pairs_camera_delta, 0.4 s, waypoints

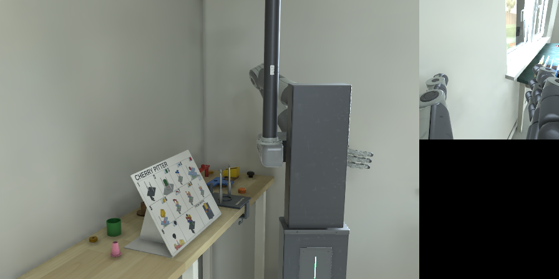R 691 64 2041, 96 1 29, 27 36 -90, 152, tips 0 -92 176, 30 90 178, 0 90 178, -30 90 178. Base. Camera 654, 0 -98 -19

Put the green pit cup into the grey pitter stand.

position x=-1 y=+0 z=+0 rotation rx=+0.1 ry=+0.1 rz=+0.0 | base forward=+0 left=+0 turn_left=+11.9
